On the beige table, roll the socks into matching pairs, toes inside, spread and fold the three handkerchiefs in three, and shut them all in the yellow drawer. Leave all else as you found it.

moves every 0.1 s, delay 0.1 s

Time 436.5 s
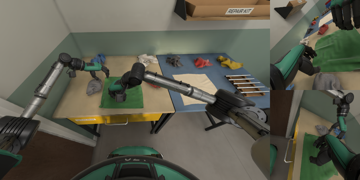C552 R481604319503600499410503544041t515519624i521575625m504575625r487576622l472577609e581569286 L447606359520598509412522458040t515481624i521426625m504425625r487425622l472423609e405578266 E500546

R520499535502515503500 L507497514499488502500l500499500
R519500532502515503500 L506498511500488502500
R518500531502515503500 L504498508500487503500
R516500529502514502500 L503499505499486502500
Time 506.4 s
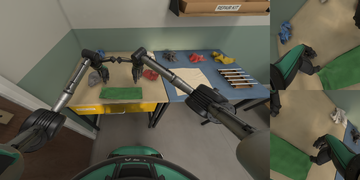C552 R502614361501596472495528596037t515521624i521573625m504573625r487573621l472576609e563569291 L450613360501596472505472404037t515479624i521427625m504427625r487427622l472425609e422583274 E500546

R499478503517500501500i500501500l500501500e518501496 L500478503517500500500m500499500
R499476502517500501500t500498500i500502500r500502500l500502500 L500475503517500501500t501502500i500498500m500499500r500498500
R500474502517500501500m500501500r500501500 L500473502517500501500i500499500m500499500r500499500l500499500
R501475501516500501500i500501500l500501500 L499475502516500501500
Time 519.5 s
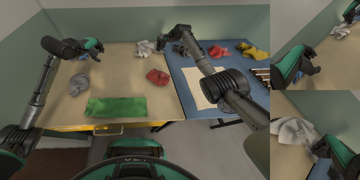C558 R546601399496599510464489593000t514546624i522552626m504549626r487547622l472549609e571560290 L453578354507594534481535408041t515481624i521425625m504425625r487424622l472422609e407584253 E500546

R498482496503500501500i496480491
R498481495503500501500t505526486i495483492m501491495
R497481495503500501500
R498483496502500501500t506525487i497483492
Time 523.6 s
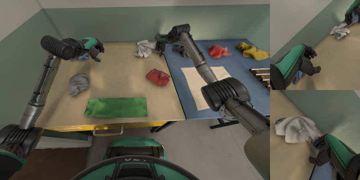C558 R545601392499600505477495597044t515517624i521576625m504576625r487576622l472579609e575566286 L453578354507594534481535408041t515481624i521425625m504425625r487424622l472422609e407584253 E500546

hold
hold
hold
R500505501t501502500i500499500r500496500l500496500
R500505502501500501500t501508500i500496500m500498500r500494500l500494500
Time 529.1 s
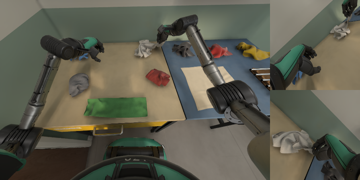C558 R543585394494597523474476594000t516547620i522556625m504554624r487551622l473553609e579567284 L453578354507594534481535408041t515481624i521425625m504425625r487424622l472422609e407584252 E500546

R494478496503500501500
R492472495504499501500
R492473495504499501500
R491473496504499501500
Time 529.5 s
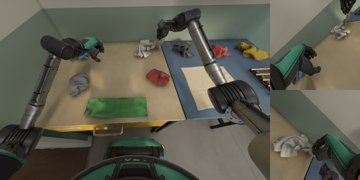C558 R540577393492596527474472592000t516547620i522556625m504555624r487551622l473553609e580566284 L453578354507594534481535408041t515481624i521425625m504425625r487424622l472422609e407584253 E500546

R490473496504499501500
R489473495503499501500
R489474495503499501500
R489473495504499501500
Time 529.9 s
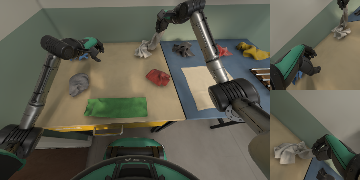C558 R536566392491594532473467590000t516547620i522556625m504555624r487551622l473553609e580565285 L453578354507594534481535408041t515481624i521425625m504425625r487424622l472422609e407584252 E500546

R489474495504499502500
R488474495504499502500
R488474496504499501500
R487474495504499501500
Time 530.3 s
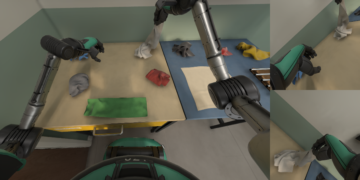C558 R532555390488592537473461588000t516548620i522556625m504555624r487551622l473553609e579563286 L453578354507594534481535408041t515481624i521425625m504425625r487424622l472422609e407584252 E500546

R486475495504498501500
R485475495504498502500
R485475495504498502500
R485474494504498502500
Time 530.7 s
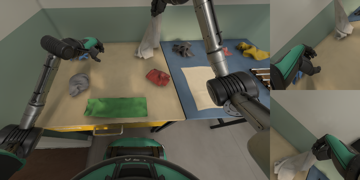C558 R526545388486590542472456585000t516548620i522556625m504555624r487551622l473553609e577561288 L453578354507594534481535408041t515481624i521425625m504425625r487424622l472422609e407584252 E500546

R484475494504498501500
R483475495504498501500
R482475495504498502500
R481475494504498502500
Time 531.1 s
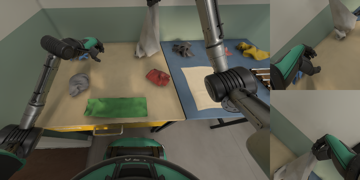C558 R519535387483587546470451582000t515548620i522556625m504555624r487551622l473553609e574558291 L453578354507594534481535408041t515481624i521425625m504425625r487424622l472422609e407584252 E500546

R481475494505499502500e494490505
R480476494505499501500e493490505
R479476494504498502500
R479477493504498502500e491489506
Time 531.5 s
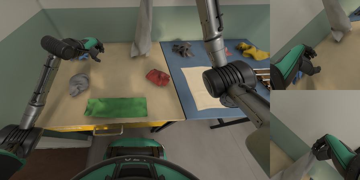C558 R511525385480583551470445578000t515548620i522555625m504555624r487551622l473553609e571554293 L453578354507594534481535408041t515481624i521425625m504425625r487424622l472422609e407584253 E500546

R479476494504498502500e498484506
R478476493504498501500e500480506
R479478494504498501500e502479505
R486486496e502486503
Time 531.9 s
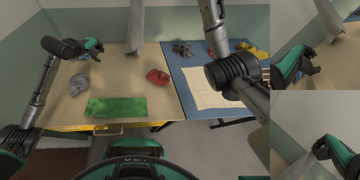C558 R502515382477580555469440574000t515548620i522555625m504555624r487551622l473553609e569548295 L453578354507594534481535408041t515481624i521425625m504425625r487424622l472422609e407584252 E500546

R495495498
R500500500
hold
hold
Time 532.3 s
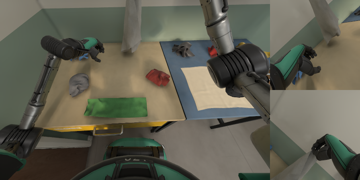C558 R499513382476579556469439573000t515548620i522555625m504555624r487551622l473553609e569545296 L453578354507594534481534408041t515481624i521425625m504425625r487424622l472422609e407584252 E500546

hold
hold
hold
hold
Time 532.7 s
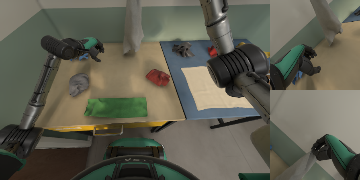C558 R499513382476579556469439573000t515548620i522555625m504555624r487551622l473553609e569545296 L453578354507594534481535408041t515481624i521425625m504425625r487424622l472422609e407584252 E500546

hold
hold
hold
hold
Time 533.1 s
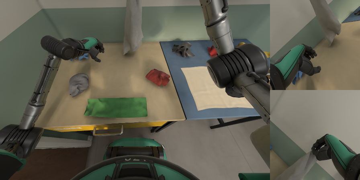C558 R499513382476579556469439573000t515548620i522555625m504555624r487551622l473553609e569545296 L453578354507594534481535408041t515481624i521425625m504425625r487424622l472422609e407584252 E500546

hold
hold
hold
hold
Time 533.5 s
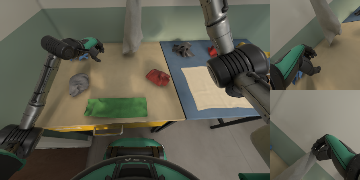C558 R499513382476579556469439573000t515548620i522555625m504555624r487551622l473553609e569545296 L453578354507594534481535408041t515481624i521425625m504425625r487424622l472422609e407584252 E500546

hold
hold
hold
hold
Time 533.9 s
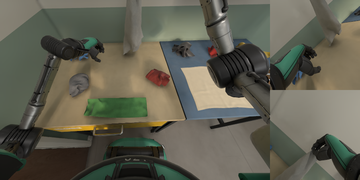C558 R500513382476579556469439573000t515548620i522555625m504555624r487551622l473553609e569545296 L453578354507594534481535408041t515481624i521425625m504425625r487424622l472422609e407584252 E500546

hold
hold
hold
hold
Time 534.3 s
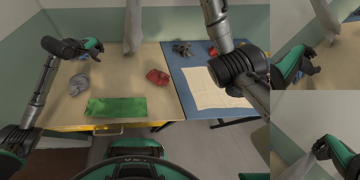C558 R500513382476579556469439573000t515548620i522555625m504555624r487551622l473553609e569545296 L453578354507594534481535408041t515481624i521425625m504425625r487424622l472422609e407584252 E500546

hold
hold
hold
hold
hold
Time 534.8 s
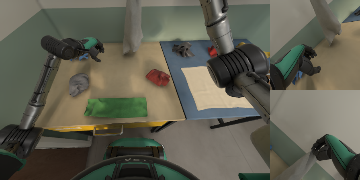C558 R500513382476579556469439573000t515548620i522555625m504555624r487551622l473553609e569545296 L453578354507594534481535408041t515481624i521425625m504425625r487424622l472422609e407584252 E500546

hold
hold
hold
hold
hold
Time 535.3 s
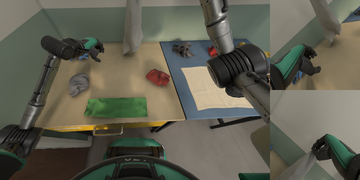C558 R499513382476579556469439573000t515548620i522555625m504555624r487551622l473553609e569545296 L453578354507594534481535408041t515481624i521425625m504425625r487424622l472422609e407584252 E500546

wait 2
R500501500 L500497500
Re501498497 L500493499e501495500
R500501500e502495494 L500489499e502489498
Re503492492 L500485499e502484497
Re503492490 L500483499e502481497
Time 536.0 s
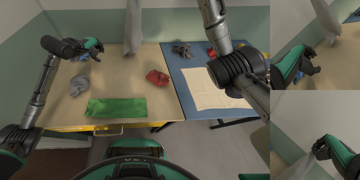C558 R499515383476579556469439573000t515548620i522555625m504555624r487551622l473553609e569546296 L453578354507594534481535408041t515481624i521425625m504425625r487424622l472422609e407584253 E500546

Re503490489 L501481499e502479496
Re503488488 L500480500e503477496
Re502488488 L500480500e503476496
Re502488489 L500480500e502477496
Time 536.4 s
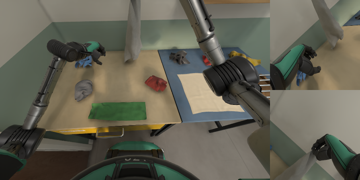C555 R500524387476579556469439573000t515548620i522555625m504555624r487551622l473553609e570551296 L453579359507594534481535408041t515481624i521425625m504425625r487424622l472422609e408585256 E500546

R500500499e502488490 L500482500e502479496
R500500499e502490491 L500485500e502482496
R500499500e501491493 L500488500e502485497
Re501493495 L500491500e502489498
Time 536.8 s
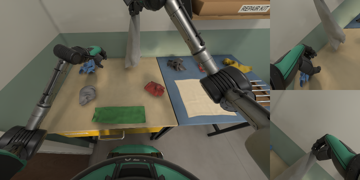C553 R499534390476579556469439573000t515548620i522555625m504555624r487551622l473553609e571556296 L453581363507594534481535408041t515481624i521425625m504425625r487424622l472422609e409586259 E500546

R500499500 Le501494499
R500499500
hold
hold
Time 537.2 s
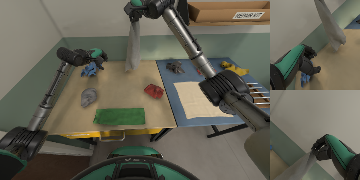C552 R499537392476579556469439573000t515548620i522555625m504555624r487551622l473553609e571557296 L453583364507594534481534408041t515481624i521425625m504425625r487424622l472422609e409586260 E500546

hold
hold
hold
hold
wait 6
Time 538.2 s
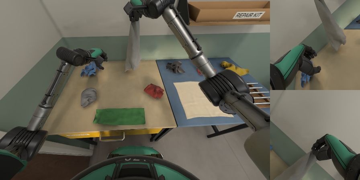C552 R499537392476579556469439573000t515548620i522555625m504555624r487551622l473553609e571557296 L453582364507594534481535408041t515481624i521425625m504425625r487424622l472422609e409586260 E500546

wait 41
R499500484502506500500 L499502497
R497501469503512500500 L497505494
R496502462504515500500 L496506492501499500500
R497501464504516500500 L496505492
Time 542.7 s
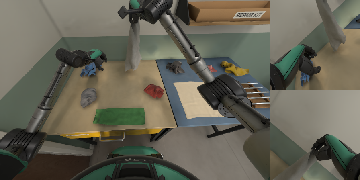C552 R499537384482578561476437574000t515548620i522555625m504555624r487551622l473553609e571560294 L452584362507594534481534408041t515481624i521425625m504425625r487424622l472422609e409586258 E500546

R497502468504516500500 L496505494
R497503471504516500500 L496506495500499501500
R497504474504516499500 L496506494
R498504475504516499500 L497505494500499500500
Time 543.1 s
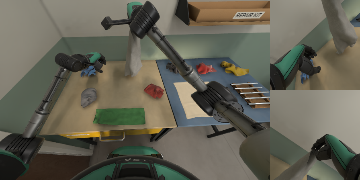C552 R499538372496574568492432573000t515548620i522555625m504555624r487551622l473553609e568566292 L451586360506594535482535408041t515481624i521425625m504425625r487424622l472422609e408587254 E500546

R497505477504516499500e486502500 L497504495501499500500
R498505480504516500500m500493497 L498504495
R498505484504516500500 L498503496501499500500
R498506486503516500500 L498504496
